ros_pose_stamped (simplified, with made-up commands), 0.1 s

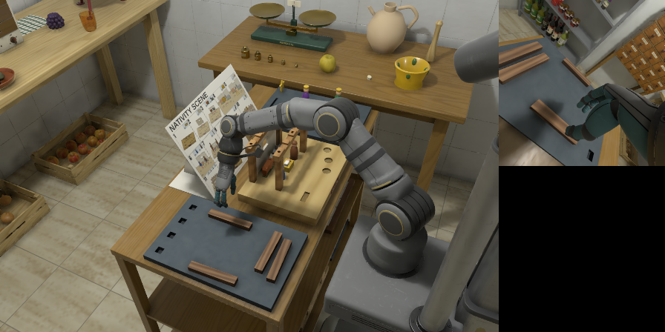R 538 2 126, 0 -10 -99, 2 99 -10, 38, tips 13 14 105, 18 64 106, 3 65 106. Base. Camera 36 748 1052, 37 -65 -67, -89 -46 -5
pose: {position: {x: 0.5377, y: 0.0018, z: 0.1256}, orientation: {x: 0.008, y: 0.999, z: -0.052, w: 0.000}}
gripper: {position: 0.0378}
thumb: {thumb_x: 0.0128, thumb_y: 0.0141, thumb_z: 0.1047}
index: {index_x: 0.0176, index_y: 0.0643, index_z: 0.1059}
middle: {middle_x: 0.0029, middle_y: 0.0648, middle_z: 0.1055}
base: {forward: 0.0000, left: 0.0000, turn_left: 0.000}

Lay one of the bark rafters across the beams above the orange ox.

pose: {position: {x: 0.5383, y: 0.0031, z: 0.0712}, orientation: {x: -0.003, y: 0.999, z: -0.054, w: 0.002}}
gripper: {position: 0.0377}
thumb: {thumb_x: 0.0127, thumb_y: 0.0143, thumb_z: 0.1047}
base: {forward: 0.0000, left: 0.0002, turn_left: 0.000}
